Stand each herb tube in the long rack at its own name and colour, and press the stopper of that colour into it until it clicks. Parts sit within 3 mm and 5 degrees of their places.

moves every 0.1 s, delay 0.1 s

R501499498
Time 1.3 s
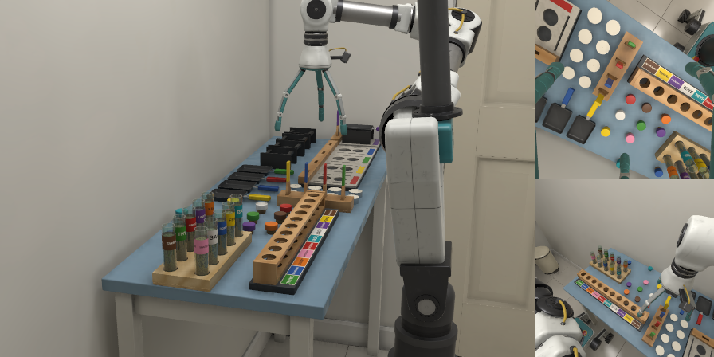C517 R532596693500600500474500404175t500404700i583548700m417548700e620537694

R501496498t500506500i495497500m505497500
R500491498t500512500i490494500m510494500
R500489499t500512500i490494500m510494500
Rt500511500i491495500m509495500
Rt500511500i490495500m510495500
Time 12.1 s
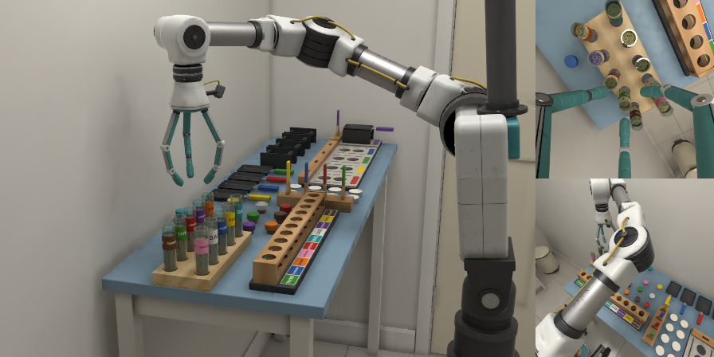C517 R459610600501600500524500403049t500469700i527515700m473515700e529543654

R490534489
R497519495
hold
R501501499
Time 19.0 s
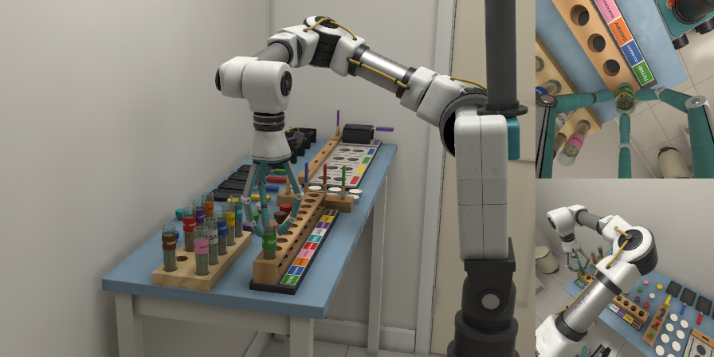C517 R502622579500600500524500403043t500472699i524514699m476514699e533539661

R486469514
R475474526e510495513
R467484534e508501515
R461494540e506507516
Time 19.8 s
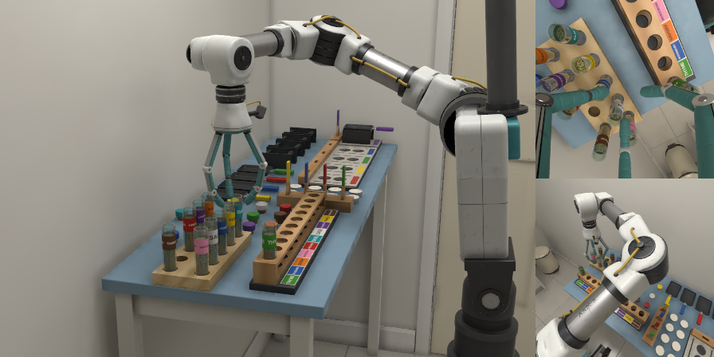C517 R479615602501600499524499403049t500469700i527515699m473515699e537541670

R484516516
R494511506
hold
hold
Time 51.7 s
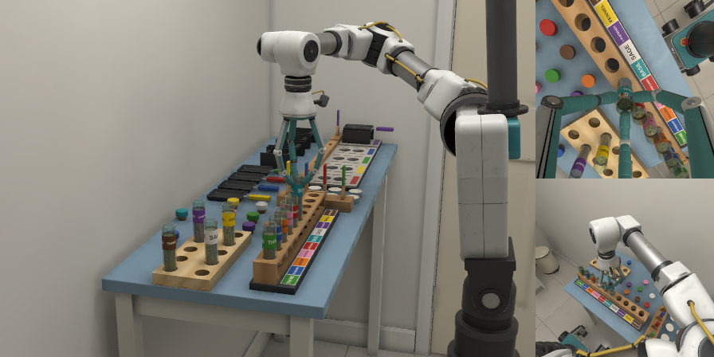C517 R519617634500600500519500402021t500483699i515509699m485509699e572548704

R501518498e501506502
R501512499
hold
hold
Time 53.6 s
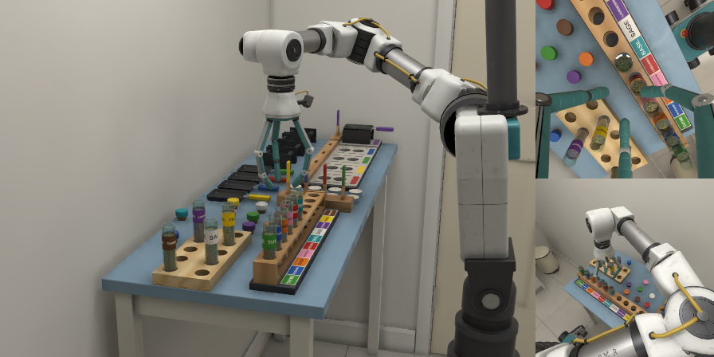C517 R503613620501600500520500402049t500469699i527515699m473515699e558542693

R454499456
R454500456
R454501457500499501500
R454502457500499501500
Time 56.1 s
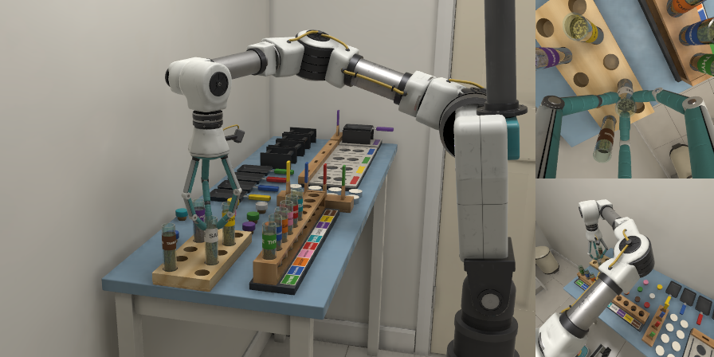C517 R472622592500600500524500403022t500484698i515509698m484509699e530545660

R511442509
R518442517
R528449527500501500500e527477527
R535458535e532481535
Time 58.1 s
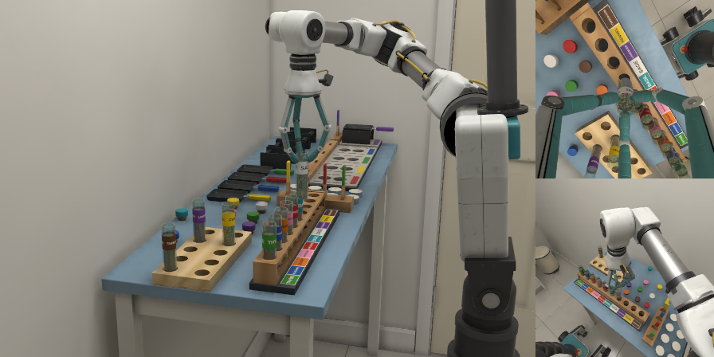C517 R522607645500600500519500402022t500484698i515509698m484509699e582547708

hold
hold
hold
R500503500
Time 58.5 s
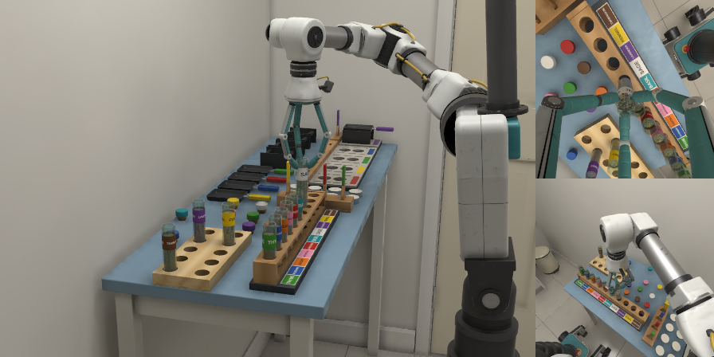C517 R522608645500600500519500402022t500484698i515509698m484509699e583547708

R500507501
R500512501
R501514499
R501519498
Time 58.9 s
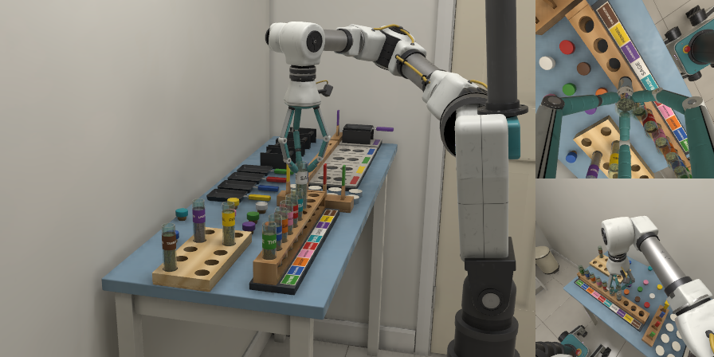C517 R522612646500600500519500402022t500484698i515509698m484509699e583549709

R501524498
R501526499
R500523499
R501517499
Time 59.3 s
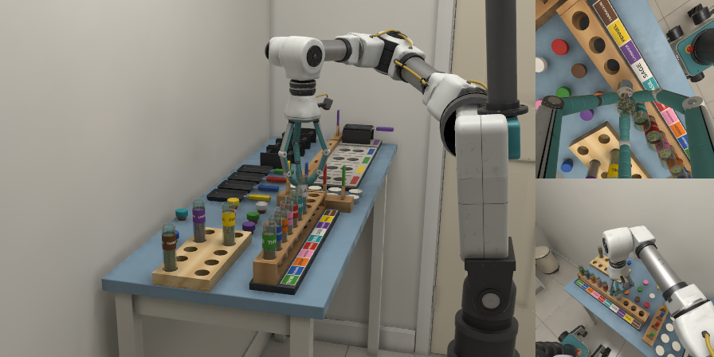C517 R522620646500600500519500402022t500484698i515509698m484509699e582553709

R501512498
hold
R501502499
hold
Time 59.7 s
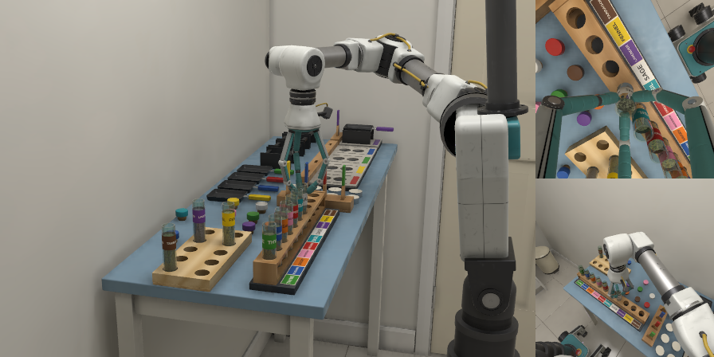C517 R522624646500600500519500402021t500484698i515509698m484509698e582554710

hold
Rt500507498i491494497m510495497
R500499498t500499500i500500501m500500501
Ri501500500m499500500
Rt500499500i501501500m499501500
R501499499t500498500i501501499m498501499
R501497499t500498500i502501500m498501500
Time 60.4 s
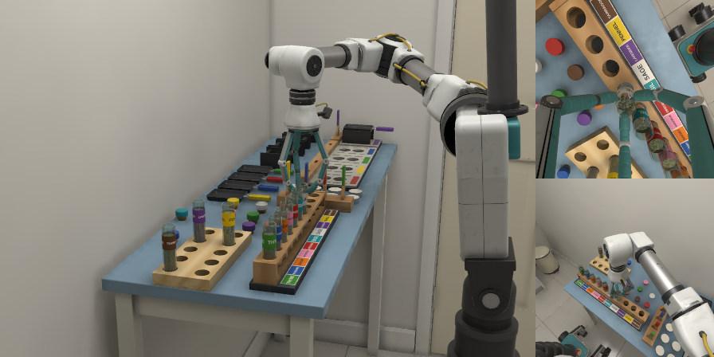C517 R522624645500600500519500402027t500482699i518510699m482510699e582554710

R501491499t500490500i508504500m493504500
R498483497t500489501i508505501m492505501
R488474494t500491501i507504501e493486494
R475470489500499500500
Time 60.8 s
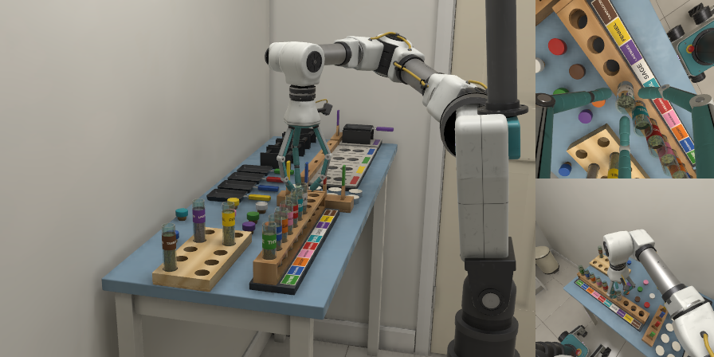C517 R519618645500600500519500402048t500470700i526515700m474515699e581552709

R461475483m498501500
R450484479
R444492477500499500500
R442496476500498500500
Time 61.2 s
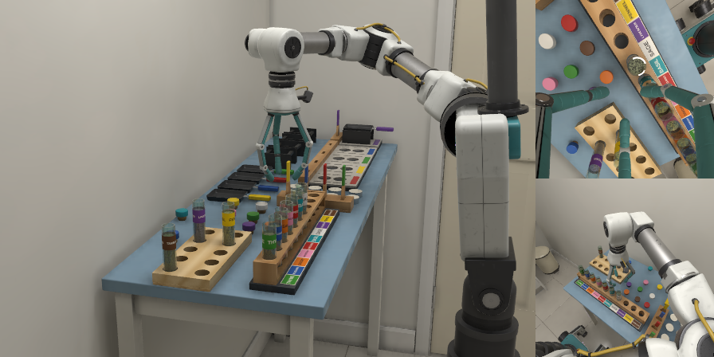C517 R505613639501600500520500402050t500469700i527516700m473516699e568546701

R442499476
R442500476
R442501477500499501500
R442502477e459502463
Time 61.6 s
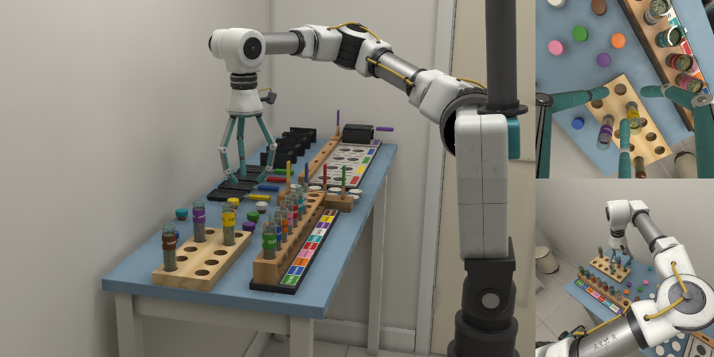C517 R485613631501600500521499402050t500469700i527516700m473516699e551546689

R444506477500498502500e462504463
R448510479e466506464
R461514484
R475515490500499501500
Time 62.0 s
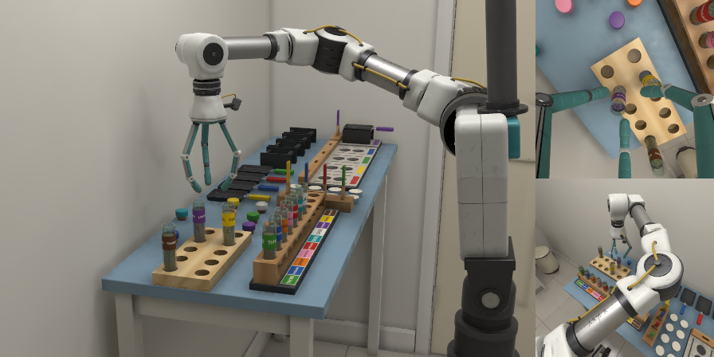C517 R467616624501600500523499403050t500469700i527516700m473516699e539547676

R488510495
hold
hold
R501499498
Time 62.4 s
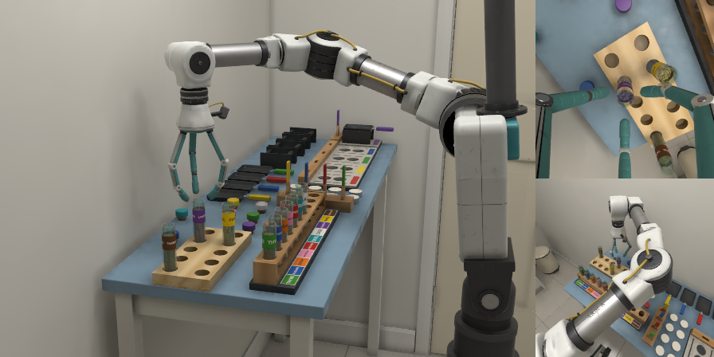C517 R463619623500600499524499403050t500469700i527516700m473516699e537549674

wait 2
R501511499t500506500i495497500m505497500
R502522499t500511500i490494500m510494500
R502523499t500512500i489494500m510494500
R501514499t500502499i497499499m502499499
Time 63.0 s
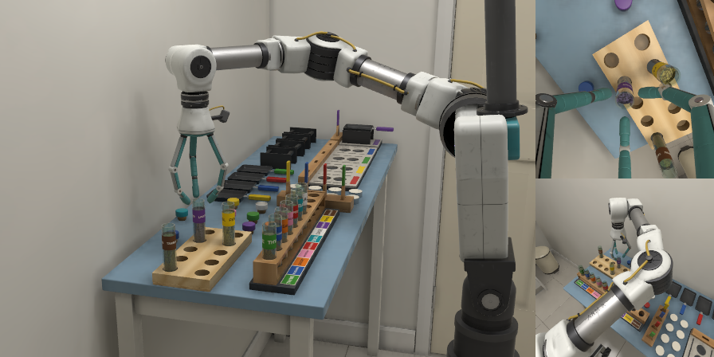C517 R464624623500600499524499403033t500478700i520511700m480512699e537551675

Rt500508498i491495497m509495497
Rt500503500i497498500m504498500
Rt500505499i493496498m506496499
R501498499t500511496i485491494m514492495
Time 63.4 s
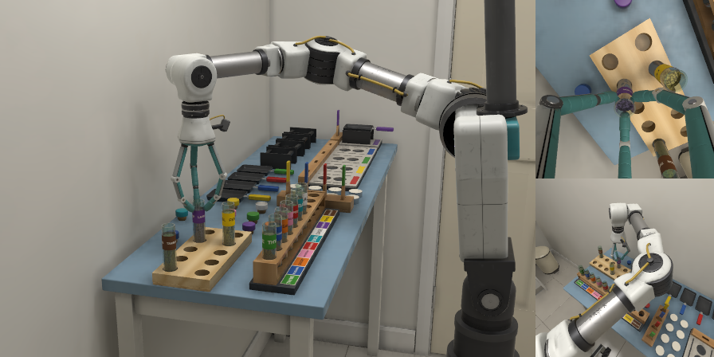C517 R463626623500600499524499403025t500482699i516510699m483510699e536552675

R501491499t500516494i480488491m520488492
R501481499t500515495i481489492
R502463499
R505450500i482488493
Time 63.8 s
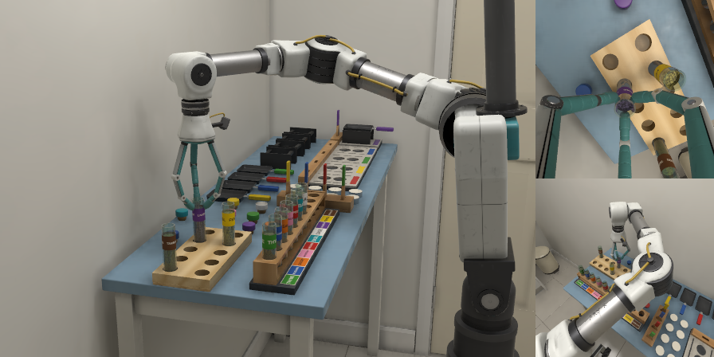C517 R464623623500600499524499403022t500483698i514509698m484509699e537550674

R513442504501500500500
R522442509501501500500
R534449516
R543457521500501500500
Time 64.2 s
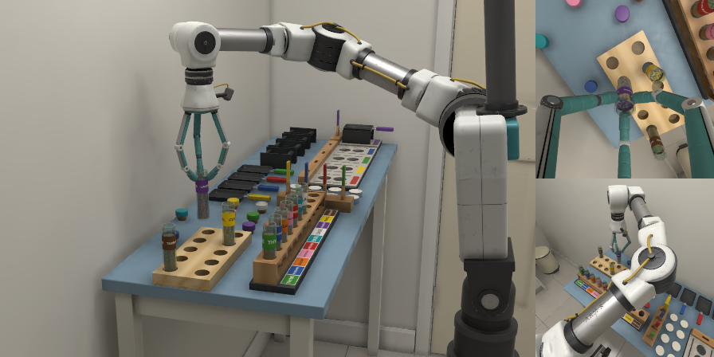C517 R468604625500600500523500403022t500483698i514509698m484509699e542541677

R550467525500501500500m520490492
R554474527500502499500e542491535
R556480528
R557485528500502499500
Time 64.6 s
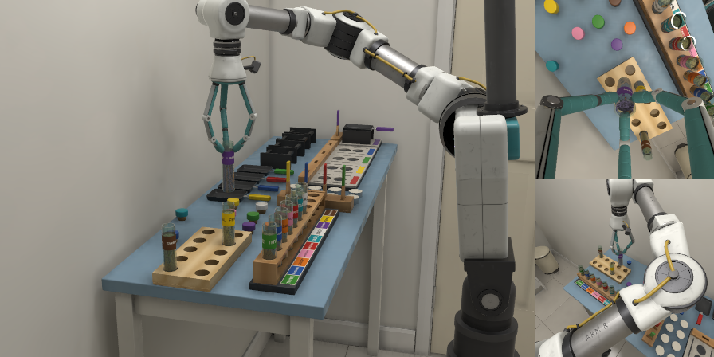C517 R485593634499600500522500402022t500483698i514509698m484509699e557537689

R558489528
R558493528
R559495529500501499500
R558498528500502499500
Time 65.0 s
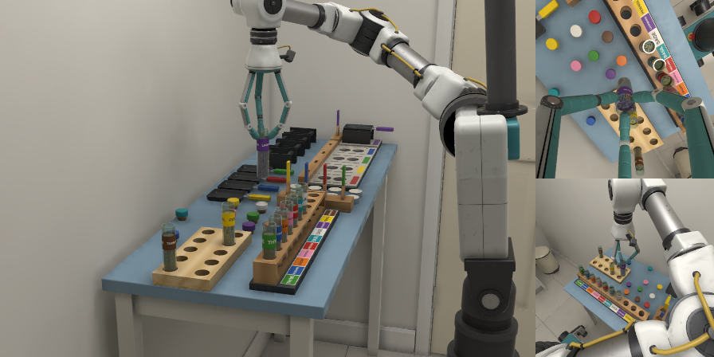C517 R504590645499600500520500402022t500483698i514509698m484509699e574540701

R553505526
R546514522
R532531515501501499500e535521518
R519544508500502499500
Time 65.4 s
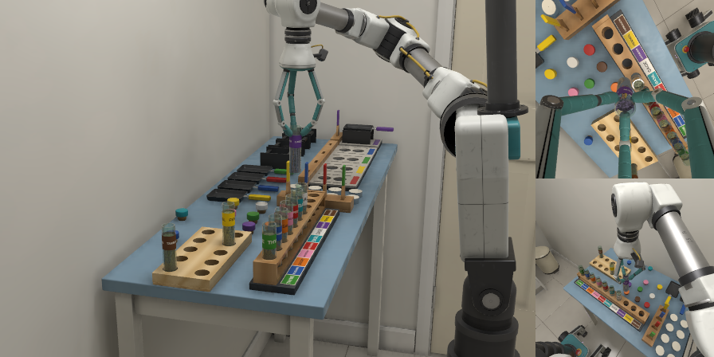C517 R522592655499600500519500402022t500483698i514509698m484509699e589546710

R509544502
R503534499
R501518498500501500500
R501507498
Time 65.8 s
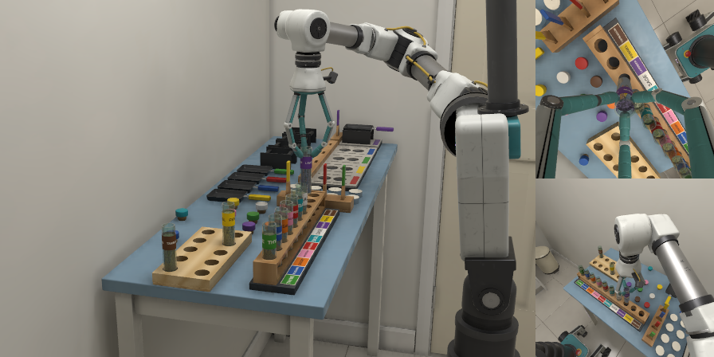C517 R525607656500600500517500401022t500483698i514509698m484509699e592551712

hold
hold
hold
R500504499
R500508499t500513496m521490492
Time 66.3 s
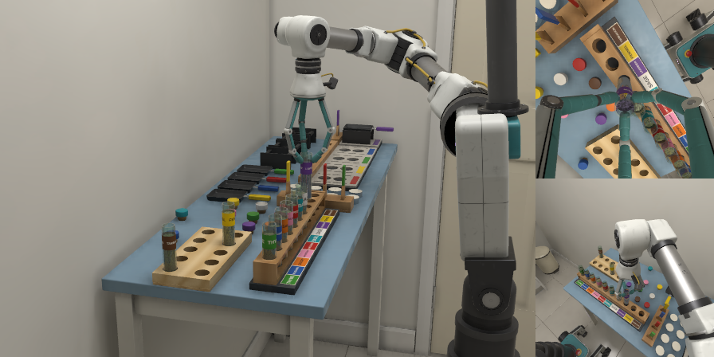C517 R525608656500600500516500401022t500483698i514509698m484509699e592552712

R500512499
R501514498
R501519498
R501524498
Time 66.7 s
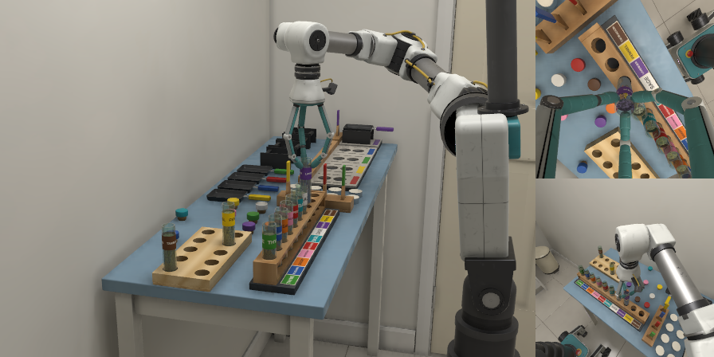C517 R525612656500600500516500401022t500483698i515509699m485510699e592554713

R501526499
R501523499
R501518499
R501512498
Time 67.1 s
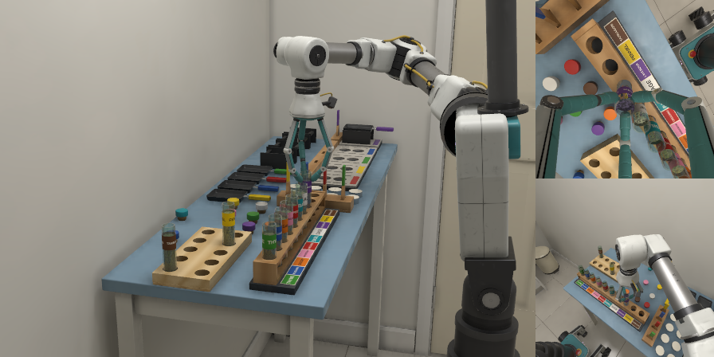C517 R525621656500600500516500401022t500483698i515509699m485510699e592557713

R500506498
hold
hold
Rt500510497i486491495m515492494
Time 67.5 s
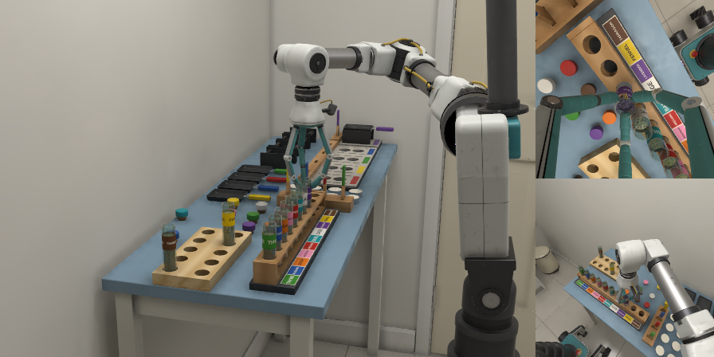C517 R525624656500600500516500401022t500483698i515509699m485510699e592558713

R501499499t500503499i495497498m505497498
Rt500499500i501500500m499500500
Rt500499500i501501500m499501500
Rt500499500i501501500m499501500
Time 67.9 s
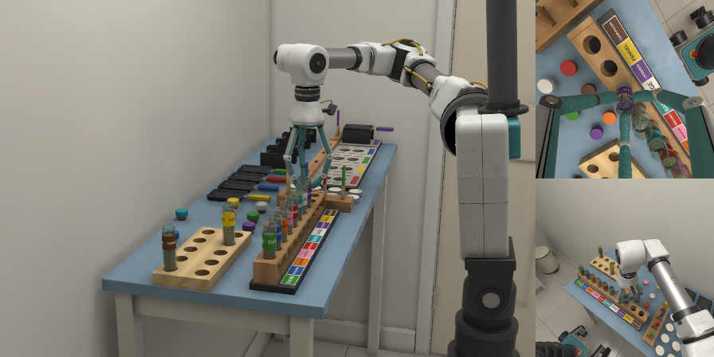C517 R525624656500600500516500401026t500481698i516510699m483510699e592558713

R500497499t500498500i502501500m499501500
R500489498501500500500t500494500i505503500m495503500e501495499
R498480496t500490500i509505500m491505500e497491497
R487472487t500491501m492504501e485484493
